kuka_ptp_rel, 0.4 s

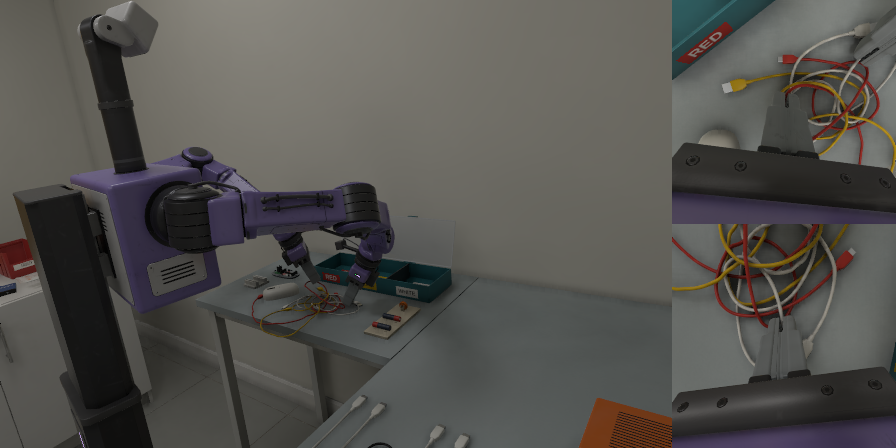R joints 85 27 64 72 111 69 -111, 518 -76 24, -25 43 -87, 87 49 0, 2. L joints 99 27 58 108 50 58 43, 497 43 68, 34 -16 -92, -54 -84 -5, 2. Torso joints 760. Base. Camera -226 -1012 573, 59 76 -26, 76 -64 -12

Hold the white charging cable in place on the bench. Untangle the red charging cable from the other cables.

R: GRIP(0.2)
L: PTP_REL {A1 1.77, A2 1.46, A3 -0.61, A4 -3.19, A5 8.90, A6 -4.15, A7 -18.49}
L: GRIP(0.0)
